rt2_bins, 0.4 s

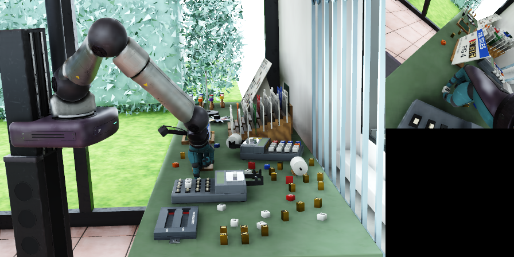R 431 69 19, 0 0 -100, -16 99 0, 7, tips 15 30 125, 16 60 126, 6 44 74, -10 40 66, -21 39 60. Base. Camera 828 -1436 501, -25 95 -21, 97 25 -5

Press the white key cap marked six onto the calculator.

0 128 127 134 128 128 128 255 128 134 126 129 123 127 128 128 124 128 128 124 129 129 125 128 128 128
